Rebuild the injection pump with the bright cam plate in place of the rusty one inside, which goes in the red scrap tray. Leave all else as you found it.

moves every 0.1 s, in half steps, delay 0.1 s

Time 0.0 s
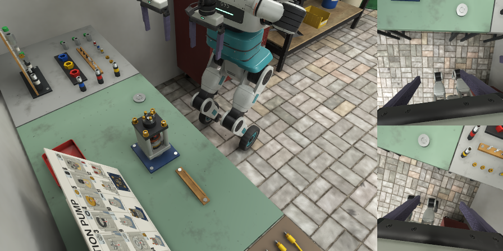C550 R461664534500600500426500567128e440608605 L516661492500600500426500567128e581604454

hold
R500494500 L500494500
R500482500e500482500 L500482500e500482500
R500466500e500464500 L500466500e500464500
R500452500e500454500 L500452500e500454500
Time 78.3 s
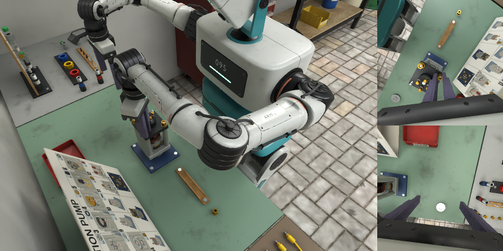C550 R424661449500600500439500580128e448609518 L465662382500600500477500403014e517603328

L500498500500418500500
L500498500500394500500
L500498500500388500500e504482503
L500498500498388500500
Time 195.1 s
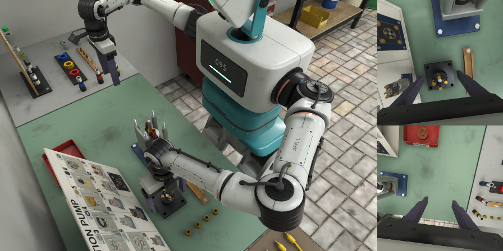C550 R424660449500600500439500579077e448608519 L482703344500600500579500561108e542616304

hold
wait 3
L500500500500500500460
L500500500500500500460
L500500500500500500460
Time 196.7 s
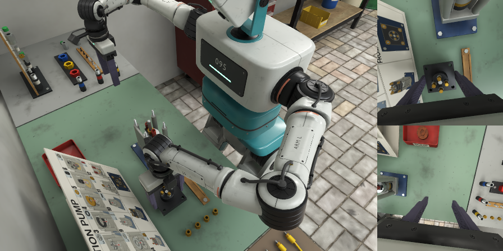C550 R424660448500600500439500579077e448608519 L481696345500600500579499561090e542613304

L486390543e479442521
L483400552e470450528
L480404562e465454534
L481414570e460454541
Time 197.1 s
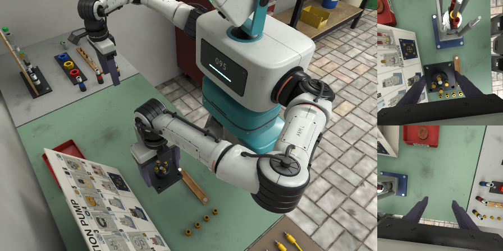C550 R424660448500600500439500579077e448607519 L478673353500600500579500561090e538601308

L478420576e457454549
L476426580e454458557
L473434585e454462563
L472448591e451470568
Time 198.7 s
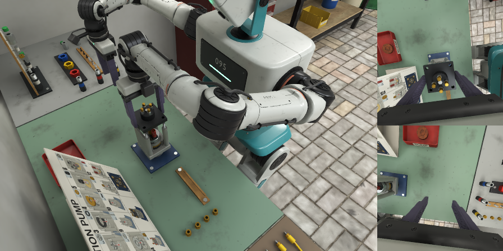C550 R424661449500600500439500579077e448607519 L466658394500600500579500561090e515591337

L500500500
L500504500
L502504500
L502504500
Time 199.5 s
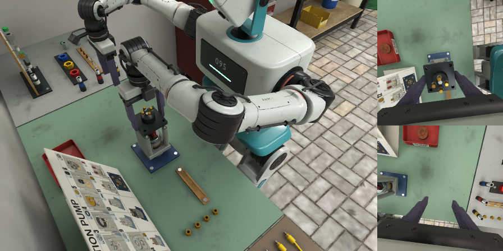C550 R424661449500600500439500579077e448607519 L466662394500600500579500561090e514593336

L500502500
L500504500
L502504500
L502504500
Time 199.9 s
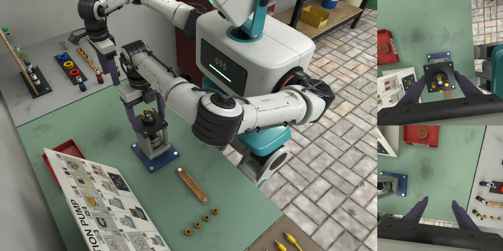C550 R424661449500600500439500579077e448607519 L466664394500600500579500561090e514594336

L500502500
L500504500
L500504500e500498502
L502502500e500498502
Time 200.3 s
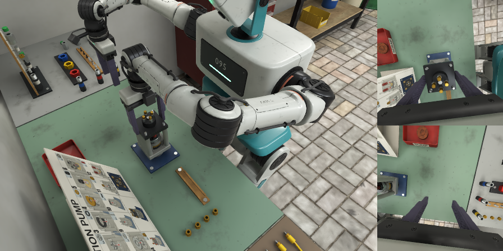C550 R424661449500600500439500579077e448607519 L466667394500600500579500561090e514595336

L502498500e500498502
Le500496502
hold
hold
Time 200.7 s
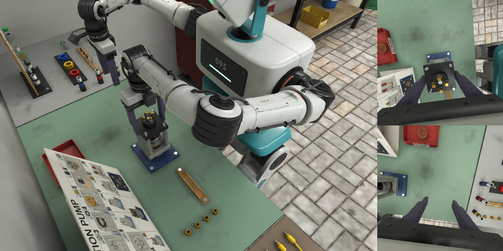C550 R424660449500600500439500579077e448608519 L466667394500600500579500561090e514595336

L500492500
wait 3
L500500500500500500518
hold
hold
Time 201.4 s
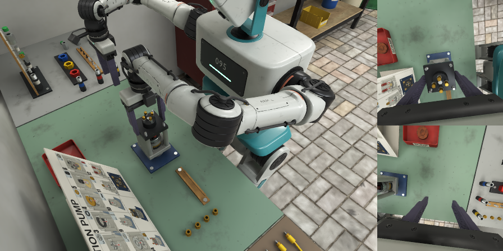C550 R424660449500600500439500579077e448607519 L466667394500600500579500561090e514595336

hold
L502500500
L502482500
L502460498500498500500
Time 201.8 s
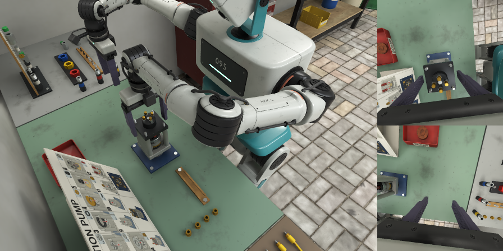C550 R424661449500600500439500579077e448607519 L466667394500600500579500561108e514595336

L512454485500490500500
L528460469500480500500
L550478442500470500500e550476444
L571500420500462500500e569484422
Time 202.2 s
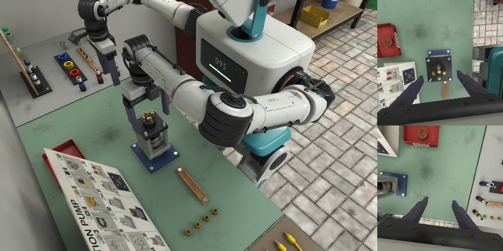C550 R424661449500600500439500579077e448607519 L470658389499600500573500569108e517591333

L580518410500458498500e580498416
L583530408500458498500e587508419
L581540408500456498500e592516425
L580544410500456498500e595522434
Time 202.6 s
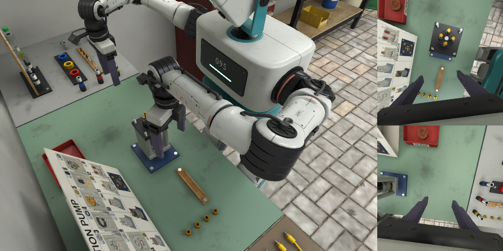C550 R424661449500600500439500579077e448608519 L488662370499600500548500588108e535590315

L578550411498456498500e599528440
L576556413498458498500e601534449
L574560415500458498500e606538457
L573566419500456498500
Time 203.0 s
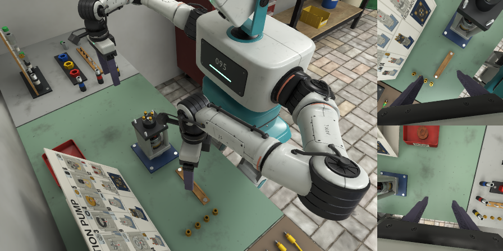C550 R424661449500600500439500579077e448608519 L505674351499600500516500599108e557596301

L566574426498456498500
L559580433498458500500
L540576455498468500500
L519564478498482500500
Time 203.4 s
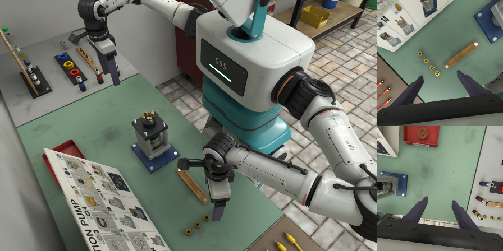C550 R424660449500600500439500579077e448607519 L518690335499600501484499599108e579606296

L505538493498492500500
L500514498
L500502500500500500500
hold
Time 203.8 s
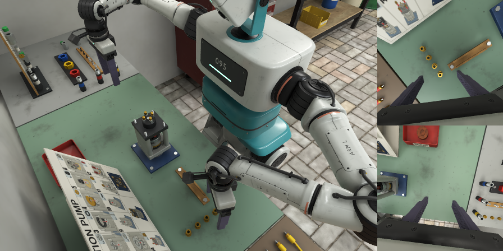C550 R424660449500600500439500579077e448607519 L520697334500600500479500598108e582611296

L500498500500500500460
L500498500500500500460
L500500500500500500460
hold
L500500500500500500460
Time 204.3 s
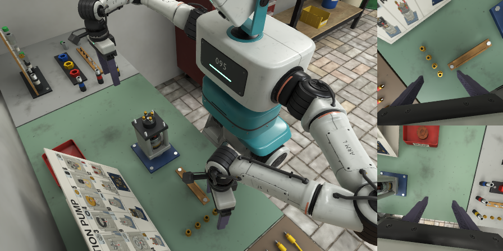C550 R424660449500600500439500579077e448607519 L520697334500600500479500598102e582611296

L500498500500500500460
L500498500500500500460
L500500500500500500460
L500500500500500500460
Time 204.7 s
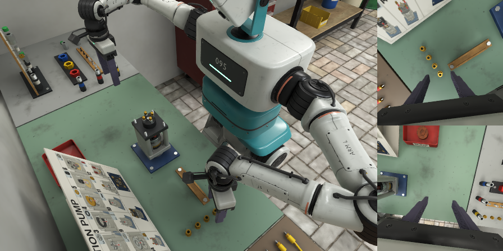C550 R424660449500600500439500579077e448607519 L520697334500600500479500598068e582611296

L500500500500500500478
hold
hold
hold
L500508500
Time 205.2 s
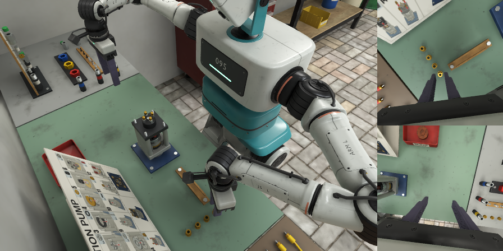C550 R424660449500600500439500579077e448607519 L520697334500600500479500598027e582611296

L500516500
L500522500
L500524500
L502524500e494500499
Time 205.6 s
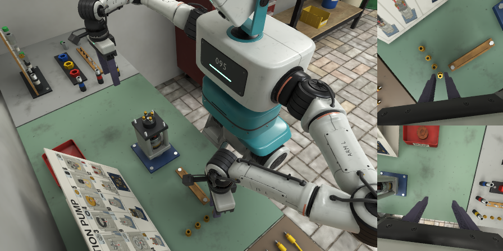C550 R424660449500600500439500579077e448607519 L520701334500600500479500598027e581612295

L500520500e494498499
L500510500e494502501
L500504502e498504500
hold
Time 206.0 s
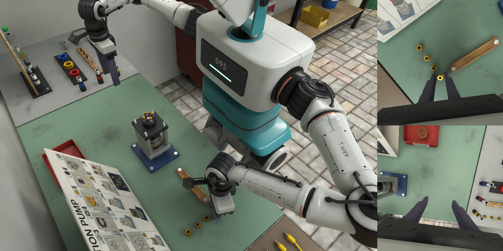C550 R424661449500600500439500579077e448607519 L520704334500600500479500598027e580613295

hold
L500500500500500500473
hold
hold
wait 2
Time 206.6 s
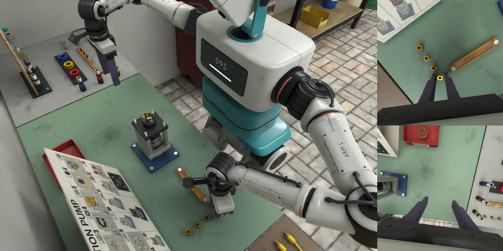C550 R424660449500600500439500579077e448607519 L520704334500600500479500598015e580613295

hold
L500498500
L498478502500496500500
L495452505500490500500
L483426524500478500500
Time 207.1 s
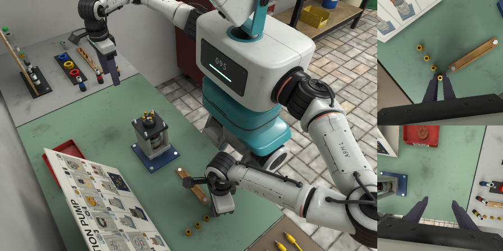C550 R424660449500600500439500579077e448607519 L520702334500600500477500597014e580612295

L466408546500468500500
L453406564500462498500e424442512
L448410574502458498500e412436523
L443416579502458500500e409438533
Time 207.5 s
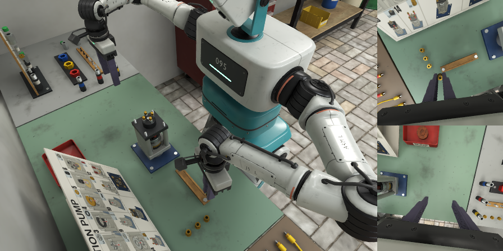C550 R424660449500600500439500579077e448607519 L513684343500600499457500590014e571603297

L441422583502458500500e408440542
L438426587502458500500
L438428589502458500500
L436434588500458500500
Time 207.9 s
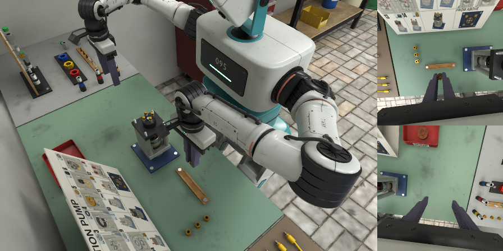C550 R424660449500600500439500579077e448607519 L500666361500600500431500572014e550590306

L434438590500458502500
L433444594502458502500e432452586
L431450596502458502500
L429462598502460502500
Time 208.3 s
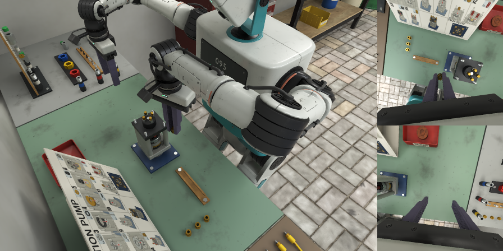C550 R424660449500600500439500579077e448607519 L486653381501600499412501547014e533579323

L429478598502460502500
L439504585500464502500
L454530563500470502500e461508568
L471550537502478502500e475514537
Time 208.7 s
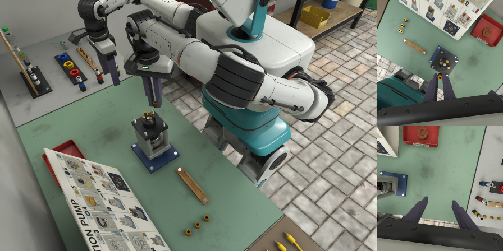C550 R424661449500600500439500579077e448607519 L472648401501600499402501519014e519576344

L486558514502484502500e485516510
L496542501
hold
hold
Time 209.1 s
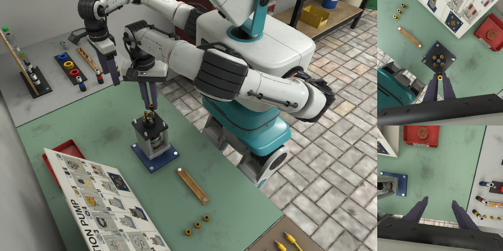C550 R424660449500600500439500579077e448607519 L468658406500600500400500506014e515579350

hold
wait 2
L500502498
L501504496
L501506496
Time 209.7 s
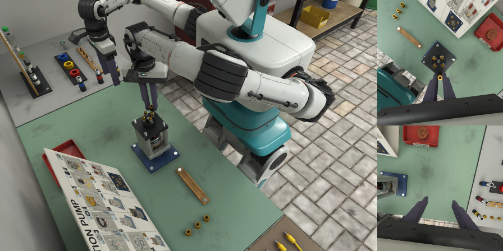C550 R424660449500600500439500579077e448607519 L468658406500600500400500506014e515579349

L500508498
L500510500
L500512502
L500514500
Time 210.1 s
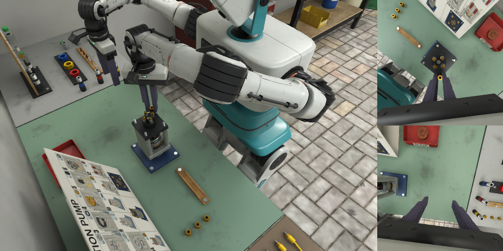C550 R424660449500600500439500579077e448607519 L468660406500600500400500507014e515579349

L500514498
L500508498
hold
hold
L500506498500548500500
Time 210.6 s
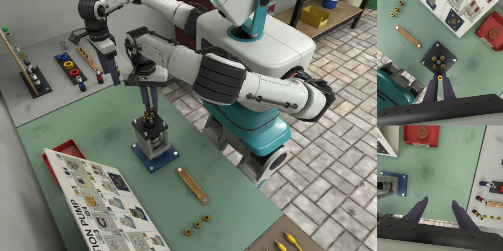C550 R424660449500600500439500579077e448607519 L468661406500600500400500506014e514580349

L500504498500596500500e491526489
L500504498500614500500
L500504498500616500500
L500504498500618500500e491526489
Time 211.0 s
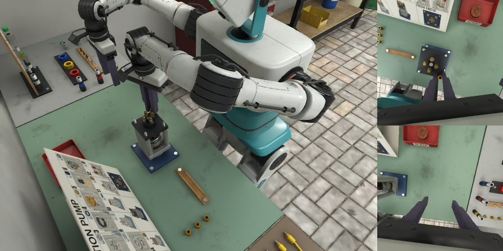C550 R424661449500600500439500579077e448608519 L468661406500600500419500558014e513585347

L500504498500618500500
L501504496500618500500
L501504496500618500500e493526491
L501504496500618502500
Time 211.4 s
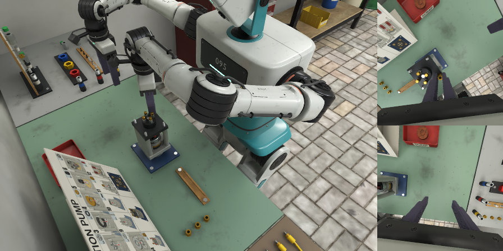C550 R424660449500600500439500579077e448608519 L467662406500600500493500600014e511591345

L501504496500618502500
L501504494498618500500e495522495
L501504494498616500500
L501504494498616500500
